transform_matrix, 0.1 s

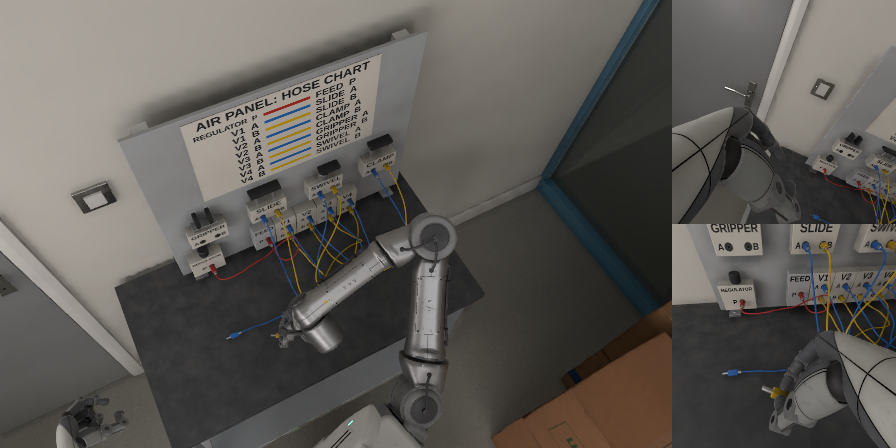R 451 -111 146, 13 50 -85, 76 -61 -25, 0, tips 18 41 122, 20 63 123, 7 48 70, -11 46 62. L 463 279 448, 15 -80 -59, -97 -24 8, 13, tips 16 -30 122, 18 -72 123, 7 -47 80, -11 -43 71. Base. Camera 9 137 1598, 36 -35 -87, -66 -75 2
right matrix: 0.644 0.755 0.125 0.451 0.614 -0.607 0.504 -0.111 0.456 -0.247 -0.855 0.146; gripper: 0.000; thumb: 0.018 0.041 0.122; index: 0.020 0.063 0.123; middle: 0.007 0.048 0.070; ring: -0.011 0.046 0.062
left matrix: 0.202 -0.968 0.145 0.463 -0.557 -0.236 -0.796 0.279 0.806 0.080 -0.587 0.448; gripper: 0.013; thumb: 0.016 -0.030 0.122; index: 0.018 -0.072 0.123; middle: 0.007 -0.047 0.080; ring: -0.011 -0.043 0.071
base: 0.000 0.000 0.000

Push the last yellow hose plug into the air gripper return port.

right matrix: 0.739 0.659 0.140 0.439 0.489 -0.668 0.561 -0.132 0.463 -0.346 -0.816 0.176; thumb: 0.019 0.057 0.115; index: 0.022 0.047 0.115; middle: 0.007 0.048 0.069; ring: -0.011 0.047 0.061
left matrix: 0.203 -0.968 0.146 0.463 -0.558 -0.237 -0.796 0.279 0.805 0.080 -0.588 0.448; thumb: 0.017 -0.030 0.123; middle: 0.007 -0.047 0.079; ring: -0.011 -0.044 0.070
